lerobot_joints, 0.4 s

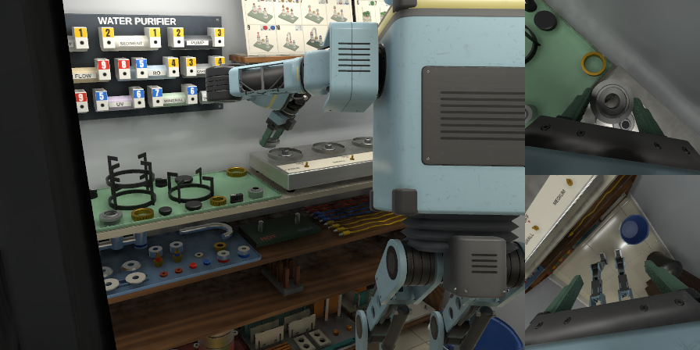R joints 111 30 -73 133 -79 103 -76, 310 -97 1053, 0 0 -100, 0 -100 0, 110. L joints 88 69 -80 119 -132 93 -71, 460 427 909, 26 43 -87, 85 -52 0, 71. Torso joints 448. Base. Camera -1009 421 1287, 95 2 -33, 2 -100 1
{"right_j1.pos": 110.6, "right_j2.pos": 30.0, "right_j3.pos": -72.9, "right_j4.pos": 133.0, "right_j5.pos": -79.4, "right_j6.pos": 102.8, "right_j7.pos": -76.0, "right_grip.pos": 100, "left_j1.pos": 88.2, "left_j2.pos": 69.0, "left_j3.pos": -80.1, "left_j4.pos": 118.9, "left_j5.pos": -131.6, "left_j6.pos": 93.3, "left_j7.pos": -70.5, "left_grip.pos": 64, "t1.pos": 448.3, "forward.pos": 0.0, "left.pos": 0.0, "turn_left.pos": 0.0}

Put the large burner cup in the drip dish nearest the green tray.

{"right_j1.pos": 110.7, "right_j2.pos": 30.0, "right_j3.pos": -72.8, "right_j4.pos": 133.0, "right_j5.pos": -79.3, "right_j6.pos": 102.8, "right_j7.pos": -75.9, "right_grip.pos": 100, "left_j1.pos": 89.9, "left_j2.pos": 60.4, "left_j3.pos": -81.9, "left_j4.pos": 118.3, "left_j5.pos": -131.6, "left_j6.pos": 98.7, "left_j7.pos": -64.6, "left_grip.pos": 58, "t1.pos": 448.0, "forward.pos": 0.0, "left.pos": 0.0, "turn_left.pos": 0.0}
